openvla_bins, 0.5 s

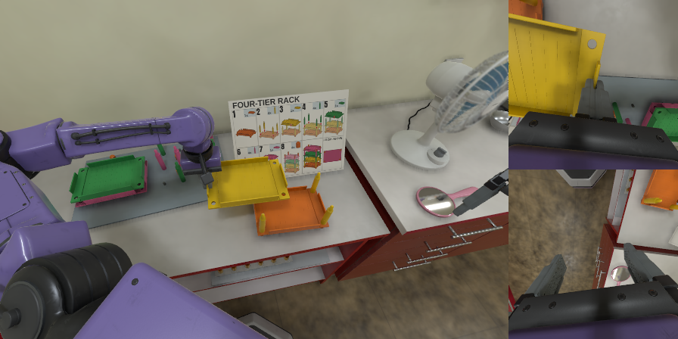R 366 97 331, 0 63 78, -49 -68 55, 94. L -135 38 639, -2 63 78, -99 12 -12, 3. Base. Head 27 51. Camera 690, 0 -63 -78

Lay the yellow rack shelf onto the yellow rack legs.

128 128 128 128 128 128 255 211 139 121 128 132 132 0 128 128 128 128 128
